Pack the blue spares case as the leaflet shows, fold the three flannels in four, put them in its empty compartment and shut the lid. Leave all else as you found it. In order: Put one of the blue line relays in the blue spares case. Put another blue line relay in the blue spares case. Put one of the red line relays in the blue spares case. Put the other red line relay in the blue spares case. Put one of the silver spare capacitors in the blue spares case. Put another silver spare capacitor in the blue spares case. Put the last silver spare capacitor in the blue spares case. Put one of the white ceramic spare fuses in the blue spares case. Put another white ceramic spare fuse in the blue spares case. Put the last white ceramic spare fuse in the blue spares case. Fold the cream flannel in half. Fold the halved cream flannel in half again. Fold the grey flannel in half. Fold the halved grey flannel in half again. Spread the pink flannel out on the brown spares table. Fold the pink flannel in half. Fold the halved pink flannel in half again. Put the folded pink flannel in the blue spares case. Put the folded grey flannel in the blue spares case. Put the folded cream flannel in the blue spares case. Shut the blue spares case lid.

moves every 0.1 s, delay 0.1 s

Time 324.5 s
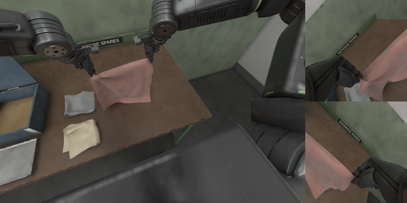C558 R498582352504599490465511593000t512537604i520539604m505542607r491536547l482535542e576517318 L441582332503599490531489405000t510462603i520460605m505458606r491464547l482465543e399509261 E480558

R494514517500501500500 L493514517500499500500
R494513517 L493514517
R494514517499501500500 L493513517499499500500e500518514
R494514517 L494513517e498523514
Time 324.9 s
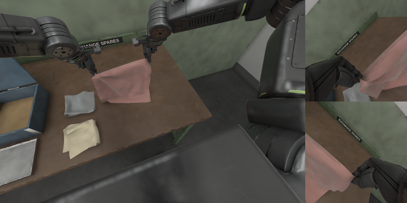C558 R495588359504599489466511593000t512537604i520539604m505542607r491536547l482535542e571521321 L438588339503599489532489406000t510462603i520460605m505458606r491464547l482465543e400514266 E480558

R494514517 L494514517
R494514517 L493515517500499500500
R494513517500501500500 L493514517500499500500
R494513516 L493514516
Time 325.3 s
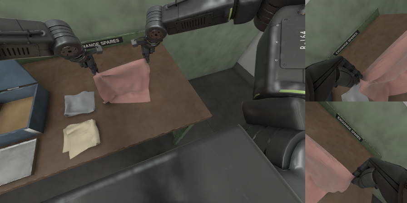C558 R493593365504599488466512593000t512537604i520539604m505542607r491536547l482535542e568524323 L436592345504599488532488406000t510462603i520460605m505457606r491464547l482465543e400520270 E480558

R494513516499501499500 L493513516499499499500
R495512515 L494512515
R495510513e486506505 L495510513
R496508510 L496508510
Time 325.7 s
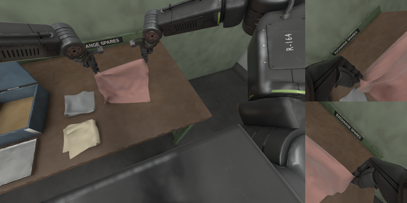C558 R491597370505599487467514593000t512537604i520539604m505542607r491536547l482535542e563527326 L434597350504599487533486407000t510462603i520460605m505457606r491464547l482465543e402524273 E480558

R497505506 L498506506
R499503503 L499503503
hold
hold
